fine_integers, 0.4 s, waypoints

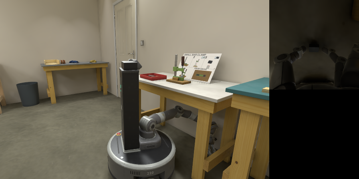R 701 53 31, -24 -3 -97, 0 -100 3, 52, tips 0 -39 176, 30 124 157, 0 36 178, -30 125 157. Base. Camera -256 -1113 1043, 17 95 -25, 98 -18 -1
70125,5262,3123,30882,-61,-3791,5175,0,-3918,17556,3034,12439,15733,0,3587,17821,-3034,12483,15675,0,0,0

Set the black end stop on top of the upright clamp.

69838,5206,2184,31007,-33,-3681,5187,0,-3908,17565,3034,12528,15675,0,3627,17828,-3034,12473,15685,3,0,1
